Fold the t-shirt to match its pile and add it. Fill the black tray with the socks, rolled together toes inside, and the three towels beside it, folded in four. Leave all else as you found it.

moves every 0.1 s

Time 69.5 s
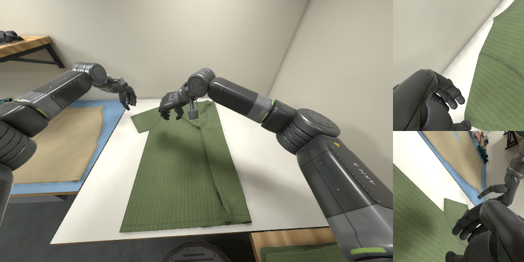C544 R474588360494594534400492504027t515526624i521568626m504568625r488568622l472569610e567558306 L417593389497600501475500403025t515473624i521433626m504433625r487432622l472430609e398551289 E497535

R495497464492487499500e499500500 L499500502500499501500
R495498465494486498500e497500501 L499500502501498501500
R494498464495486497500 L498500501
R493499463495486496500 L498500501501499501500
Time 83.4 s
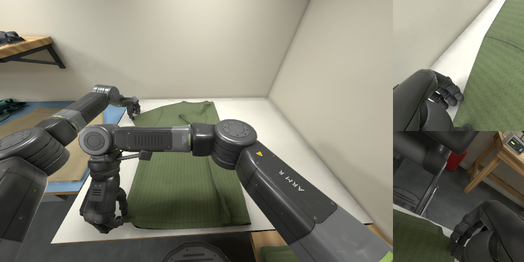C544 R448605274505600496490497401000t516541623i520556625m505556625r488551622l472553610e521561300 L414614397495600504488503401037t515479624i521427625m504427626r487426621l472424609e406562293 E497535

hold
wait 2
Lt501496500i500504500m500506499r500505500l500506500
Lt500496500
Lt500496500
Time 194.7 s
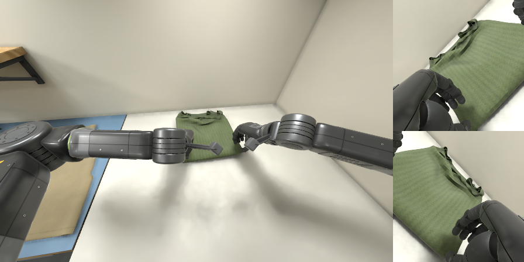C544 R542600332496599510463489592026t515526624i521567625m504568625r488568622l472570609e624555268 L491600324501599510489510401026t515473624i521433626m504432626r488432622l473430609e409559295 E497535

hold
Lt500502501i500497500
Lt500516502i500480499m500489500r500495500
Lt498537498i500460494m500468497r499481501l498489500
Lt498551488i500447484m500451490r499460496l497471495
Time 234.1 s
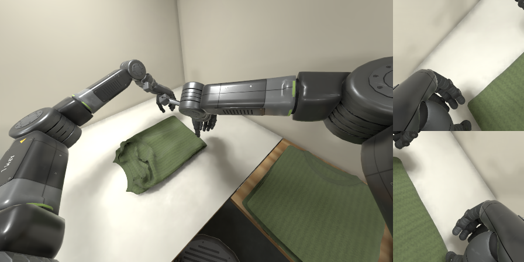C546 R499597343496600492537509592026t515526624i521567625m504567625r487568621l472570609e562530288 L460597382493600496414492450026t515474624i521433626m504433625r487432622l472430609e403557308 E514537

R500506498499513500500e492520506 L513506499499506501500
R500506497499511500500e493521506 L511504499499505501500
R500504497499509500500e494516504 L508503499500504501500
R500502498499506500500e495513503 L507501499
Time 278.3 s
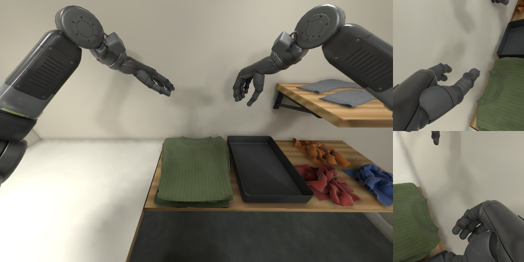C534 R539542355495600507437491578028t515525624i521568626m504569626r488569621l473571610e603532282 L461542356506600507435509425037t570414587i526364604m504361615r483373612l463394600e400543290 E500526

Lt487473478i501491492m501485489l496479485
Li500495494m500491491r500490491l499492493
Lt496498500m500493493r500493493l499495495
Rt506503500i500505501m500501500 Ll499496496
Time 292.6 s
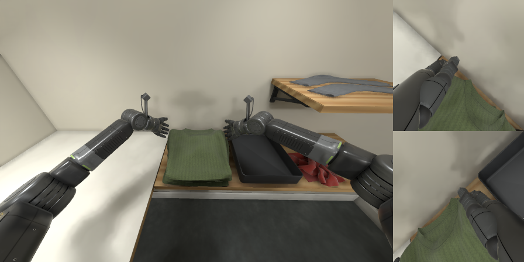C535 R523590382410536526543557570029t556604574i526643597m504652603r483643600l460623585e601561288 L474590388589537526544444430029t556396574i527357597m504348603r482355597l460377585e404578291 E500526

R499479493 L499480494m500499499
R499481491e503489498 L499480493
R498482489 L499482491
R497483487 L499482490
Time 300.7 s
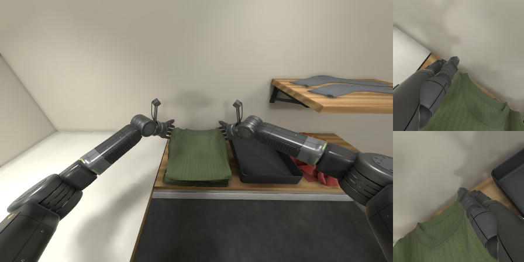C534 R517597384414544525545544578029t556604574i526643596m505653602r483643600l460622587e597563291 L481596387587544523543456421029t556396574i527357597m504346602r483355598l460377585e407582292 E500526

R494497498l500499499 L506497498
R494498498r500497504l500499499 L503499499r499503502
R493498498r500497503l500502495 L503499498
R492498498r500498502l500500497 L504499498r498499498
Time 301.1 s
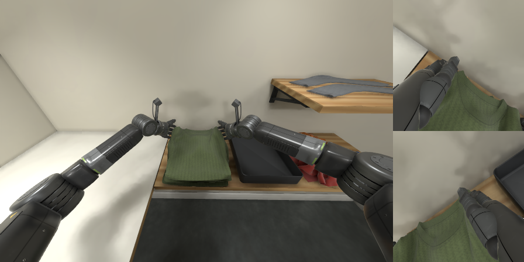C534 R516596384413544524544545578029t556604574i526643596m505653602r483639605l460623586e596563291 L483596387587543522542455421029t556396574i527357597m504346602r484363605l460377584e408582292 E500526

R493499498r499505494l499502494 L505499499r498496496
R494499499r499507492 L505499499r498495495
R496499499l498504495 L504499499r499495495
R497499499l499501500 L504500499r499496495l499502502
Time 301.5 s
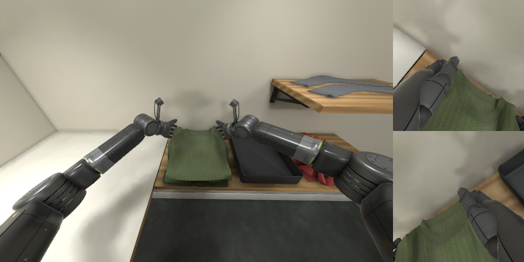C534 R513596384413543524544545578029t556604574i526643596m505653602r482644598l460625579e595563292 L485595387587543522542455421029t556396574i527357597m504346602r482358601l461376584e409582293 E500526

Rl500499502 L503500499r499496496
R498499499l500498504 Lr499497497
Rl500496505 Lr499498498
Rl500497505 L501500499
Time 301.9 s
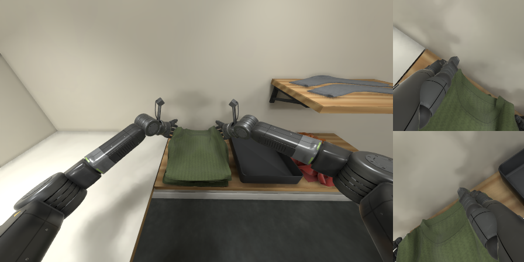C534 R513596384413543524544545578029t556604574i526643596m505653602r482645597l460625582e594563292 L485595387587543522542455421029t556396574i527357597m504346602r482355597l461377585e409582293 E500526

Rl500498503 Lr500499499
Rl500498503
Rl500499502
Ll498501501
Rl500498503 Lr500501500
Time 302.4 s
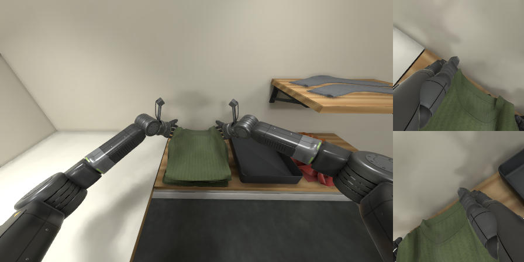C534 R513596384413543524544545578029t556604574i526643596m505653602r482645598l460625583e594563292 L485596387587543522542455421029t556396574i527357597m504346602r482354596l461377585e410582293 E500526

Rl500497504
Ll498501501
Rl500497504
Rl500495505 Lr500500501
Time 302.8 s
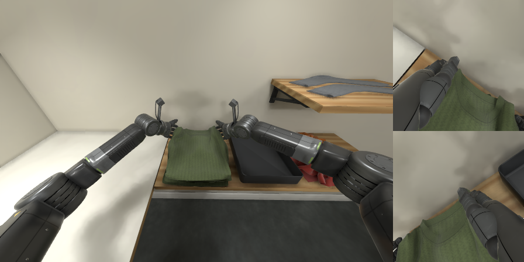C534 R513596384413544524544545578029t556604574i526643596m505653602r482645598l460624584e594563292 L485596387587544522542455421029t556396574i527357597m504346602r482355596l460377585e410582293 E500526

Rl499495505
Rl498499500
Rl498501498
hold
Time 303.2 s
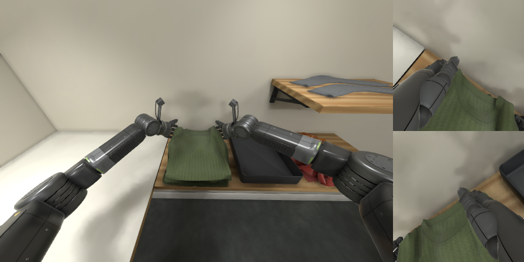C534 R513596384413543524544545578029t556604574i526643596m505653602r482645598l461620588e594563292 L485596387587543522542455421029t556396574i527357597m504346602r482355597l460377586e410582293 E500526

R504498499l499501498 L497498499
R508496499l499502497 L492497499
R513494499 L486494499
R516492498l499501499 L482492499
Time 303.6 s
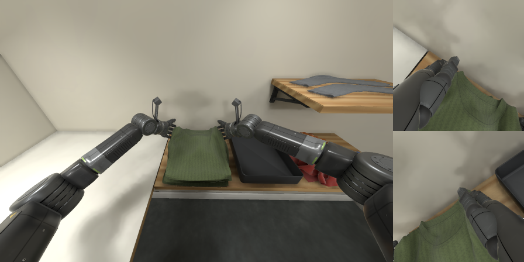C534 R515595384413543524544545578029t556604574i526643596m505653602r482645598l460622585e596563291 L483595387588543521542455421029t556396574i527357597m504346602r482355597l459378586e408581292 E500526

R515488497l500500501 L483488498l500499499
R511484496 L486485496l501499499
R507481495l501500500e506490496 L490481495
R505480494e505489497 L490480495
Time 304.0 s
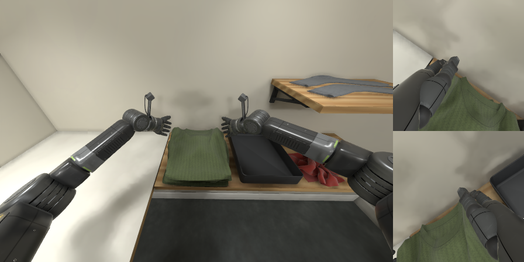C534 R520589382413543524543545578029t556604574i526643596m505653602r482645598l460622585e600560289 L477589386588543522542455421029t556396574i527357597m504346602r482355597l460377585e404580291 E500526

R504480494e505490497 L492479494
R503481493 L493481493
R502482489 L495482492
R500483486 L498483490e494491498
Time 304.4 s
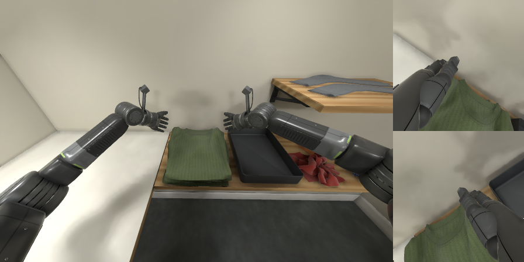C535 R521582380413543524544545578029t556604574i526643596m505653602r482645598l460622585e602556287 L474582384588543522542455421029t556396574i527357597m504346602r482355597l460377585e401576290 E500526

R499485483 L499484489
R498485483 L499485489
R499485483 L499486489
R499485483 L499484489
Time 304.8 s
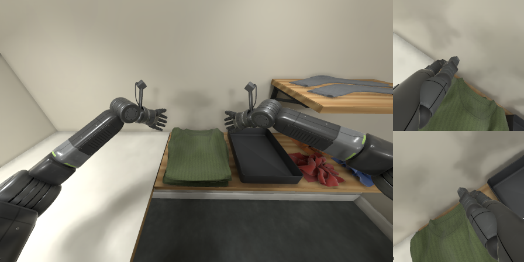C534 R521576373413543524544545578029t556604574i526643596m505653602r482645598l460622585e605554285 L474576380588543522542455421029t556396574i527357597m504346602r482355597l460377585e399574289 E500526

R499485483 L498484489
R499484483 L499484489
R498484483 L499485489
R498486483 L499486489
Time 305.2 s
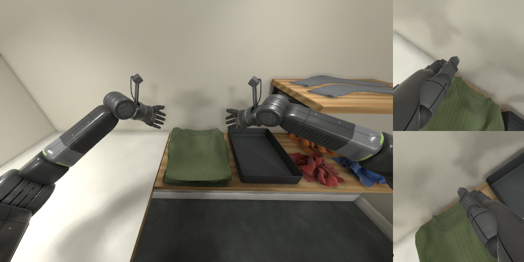C534 R521571367413543524544545578029t556604574i526643596m505653602r482645598l460622585e608552282 L473571376588543522542455421029t556396574i527357597m504346602r482355597l460377585e397572289 E500526

R498487485 L499487490
R499488487 L499488491
R499490489 L499490493
R499493491e503496497 L500492495
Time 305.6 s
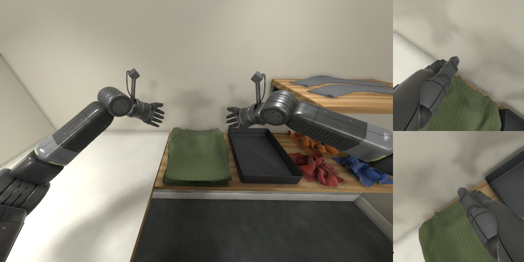C534 R520567362413543524544545578029t556604574i526643596m505653602r482645598l460622585e610550281 L473567373588543522542455421029t556396574i527357597m504346602r482355597l460377585e395570288 E500526

R500495495e502497498 L500495497
Re501498499
hold
hold
Lt501501500i500501501
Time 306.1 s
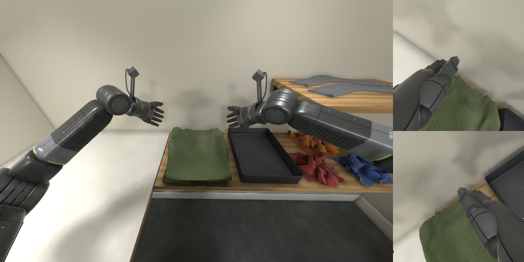C534 R520566361413543524543545578029t556604574i526643596m505653602r482645598l460622585e610549280 L473565372588543521541455421029t556396574i527357597m504346602r482355597l460377585e395570288 E500526

Lt516514509i499507509m500505505r500501501
Lt523541526i497519518m500517514r502509508l502502503
Lt506571543i495528522m500533521r503520516l505507508
Lt466589543i496528518m500532516r504526519l509514514
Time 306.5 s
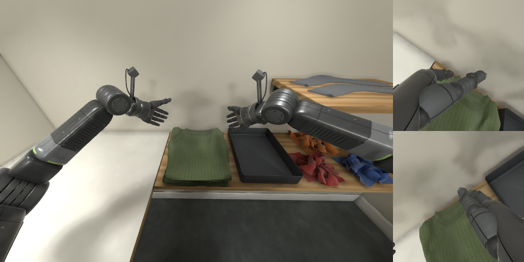C534 R520566361413543524543545578029t556604574i526643596m505653602r482645598l460622585e610549280 L473565372588543521541455421056t574446608i523380618m504371619r485369609l463381591e395570288 E500526

Lt445578526i497519510m500530510r503523514l510515513
Lt453545509r502516508
Lt476524497r501512504l504506504
Lt488510497
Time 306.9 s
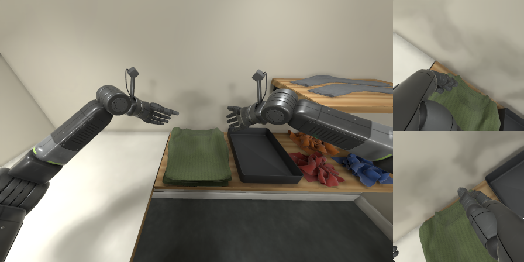C534 R520566361413543524543545578029t556604574i526643596m505653602r482645598l460622585e610549280 L473565372588543521541455421096t522506625i521394624m504393625r487389620l471395601e395570288 E500526

Rt501499501i500499502 Lt493506498l501501501
Rt516486508i499493508m500496504r500499501
Rt522459526i497483516m499484513r502492508l501498503
Rt506429542i495469523m499470518r503484514l504495507
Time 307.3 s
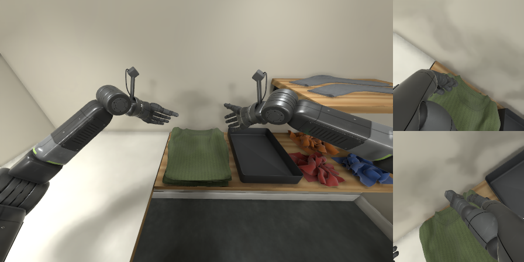C534 R520566361413543524543545578042t575581590i524632608m504643611r483640602l461622586e610549280 L473565372588543521541455421096t515513623i521394624m504393626r487393621l472396602e395570288 E500526

Rt466411543i496470520m499468516r504468521l508490512
Rt445422526m500470510r503477514l511482515
Rt453455509m500481505r502484508l507487510
Rt476476497m500490502r501490503
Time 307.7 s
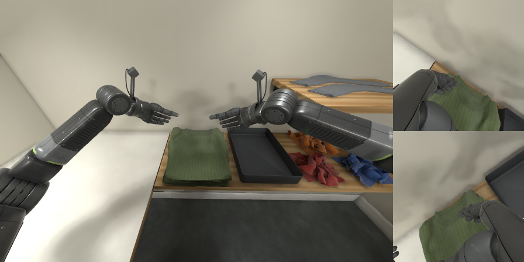C534 R520566361413543524543545578096t528498626i521607624m504609625r487614619l471606601e610549280 L473565372588543521541455421096t515512623i521394624m504393626r487393621l472396602e395570288 E500526

Rt487490497l501498502
Rl501499501
Rl502499501
Rl501500500
hold
